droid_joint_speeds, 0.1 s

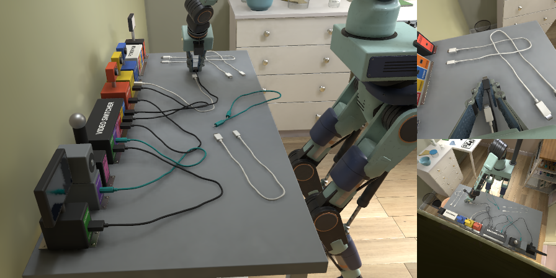R joints -13 52 -26 104 -34 25 111, 528 -223 824, 6 -56 -82, -99 -12 0, 18. Torso joints 360. Base. Camera 516 1093 1313, -2 -86 -51, -100 3 -2

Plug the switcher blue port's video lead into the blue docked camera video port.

[0.00, 0.00, 0.00, 0.00, 0.00, 0.00, 0.00, 1.00, 0.000, 0.000, 0.000, 0.00]
